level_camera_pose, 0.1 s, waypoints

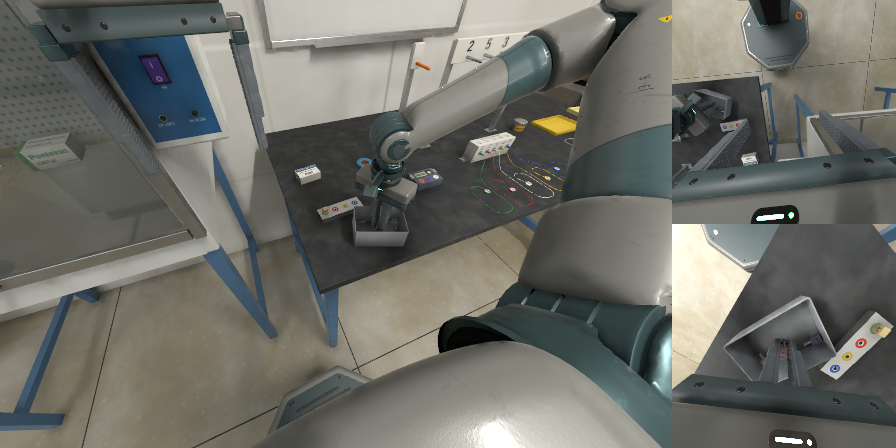R 116 461 402, 5 100 7, -78 0 63, 13. L -169 158 270, 0 100 0, -90 0 -43, 128. Camera 480, 0 75 66, 100 0 0
R529615350505600507422500563013 L458540318500600500410500457128

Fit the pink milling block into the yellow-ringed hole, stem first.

R529600350505600507422500563000
